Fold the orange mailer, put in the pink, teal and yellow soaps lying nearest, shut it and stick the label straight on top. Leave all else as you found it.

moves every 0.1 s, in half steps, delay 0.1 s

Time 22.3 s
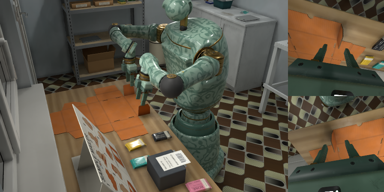C531 R476691601497600499540500408056e452633670 L491688547478597492540501408055e523630482

R499534499 L494530497
L499510499
hold
hold
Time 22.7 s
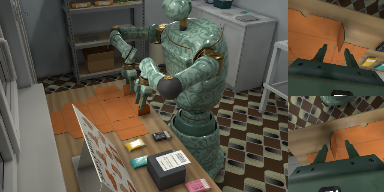C531 R476698601497600499540501408056e452637669 L490694547476597490539500408055e522632483

hold
hold
R500500503499500501460
R499500504499500501460
R496500504500500500460
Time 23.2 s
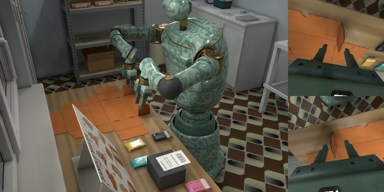C531 R476698602496600499540500408023e452637670 L490694547476597490539500408055e523632483

R495500503501500499477
R492496500505500488500
R489492498509500475500
R487490494511500470500
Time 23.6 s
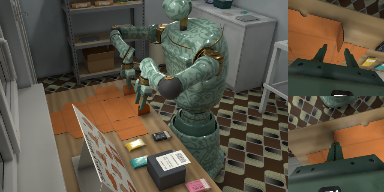C531 R474698602506600502540500408002e452637670 L490694547476597490539500408055e523632483

R487492494514500470500
R487494494513500471500
R487494494513500471500
R487496494514500470500
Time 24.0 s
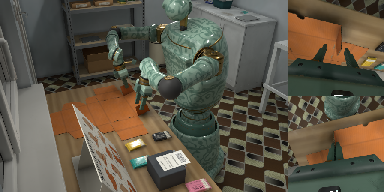C531 R471696600525596511540500408002e451636667 L490694547476597490539500408055e522632483

R487498494512500468500
R487500494512500468500
R487504494513500471500
R485506492513500471500
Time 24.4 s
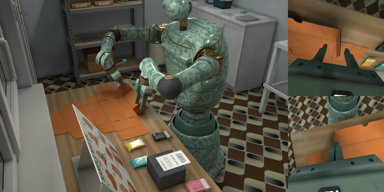C531 R468695599549584521540500408002e450636658 L490694547476597490539500408055e522632483

R487510494511500472500 L500500500500500500472
R493510496506500484500
L500500500501498501460
L501500499501498501472
